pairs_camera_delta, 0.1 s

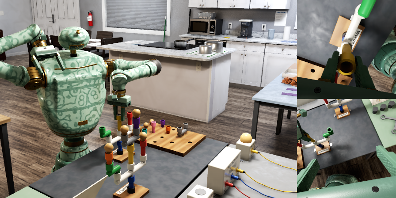R -463 -140 1525, 47 87 -15, -65 23 -73, 110. L -150 98 1642, -1 96 29, -92 -12 37, 29. Base. Camera 781, 1 -95 -30

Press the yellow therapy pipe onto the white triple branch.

R: position x=+0 y=+0 z=+0 | L: position x=+0 y=+1 z=+0 rotation rx=+0.1 ry=+0.0 rz=+0.0 grip=-10 | base forward=+0 left=+0 turn_left=+0.0
